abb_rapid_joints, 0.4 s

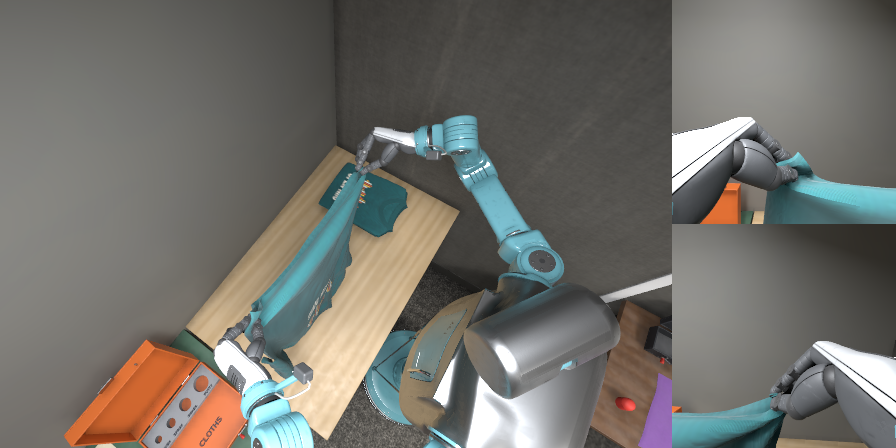R joints 81 43 -25 112 65 -92 77, 488 -193 741, 33 66 -67, 94 -27 20, 0, tips 12 35 125, 21 47 125, 2 52 125. L joints 147 66 -110 115 88 -53 89, 473 220 741, 37 -64 -67, -92 -33 -20, 0, tips 15 -40 125, 22 -51 126, 4 -45 125. Torso joints 501. Base. Camera 279 205 1385, 25 -34 -91, -83 -55 -2
T_ROB_R: MoveAbsJ [80.6,43.1,-24.6,111.8,64.9,-91.5,76.9], vmax, fine, tool0;
T_ROB_R: g_MoveTo 0.0;
T_ROB_R: Set_thumb [12.1,35.3,124.6];
T_ROB_R: Set_index [21.1,46.9,124.5];
T_ROB_R: Set_middle [1.8,51.6,125.3];
T_ROB_L: MoveAbsJ [147.1,66.1,-110.4,115.0,88.0,-52.6,88.6], vmax, fine, tool0;
T_ROB_L: g_MoveTo 0.0;
T_ROB_L: Set_thumb [15.5,-39.8,124.7];
T_ROB_L: Set_index [21.6,-51.3,126.0];
T_ROB_L: Set_middle [4.0,-45.1,124.6];
Set_torso [500.6];
Set_base [0.0,0.0,0.0];

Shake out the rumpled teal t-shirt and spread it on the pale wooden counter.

T_ROB_R: Set_thumb [20.9,78.5,100.2];
T_ROB_R: Set_index [17.7,20.6,108.8];
T_ROB_R: Set_middle [5.2,37.5,117.2];
T_ROB_L: MoveAbsJ [147.1,66.1,-110.4,115.0,88.0,-52.7,88.5], vmax, fine, tool0;
T_ROB_L: Set_thumb [21.4,-81.6,99.4];
T_ROB_L: Set_index [17.9,-21.8,109.2];
T_ROB_L: Set_middle [5.5,-33.3,116.6];
Set_base [-0.1,0.1,0.0];
